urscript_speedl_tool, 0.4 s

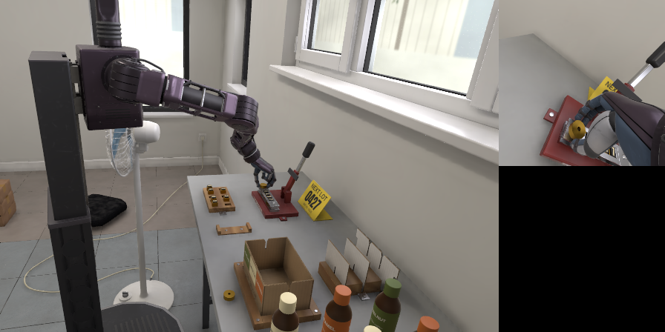R 90 554 1217, 0 100 -1, 100 0 3, 25, tips 7 19 104, 20 57 106, 5 57 105, -8 35 47, -18 35 43. Base. Camera 612, 2 37 93, 100 -6 0

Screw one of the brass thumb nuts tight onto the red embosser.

speedl(in_tool([0.000, 0.001, -0.002, -0.01, 0.00, -1.28]), a=5)
rq_move(137)
set_thumb([0.011, -0.003, 0.003])
set_index([0.000, 0.006, 0.000])
set_middle([0.000, 0.010, 0.000])
set_ring([0.001, -0.004, 0.014])
set_little([0.001, -0.005, 0.015])
set_base([0.000, 0.000, 0.000])
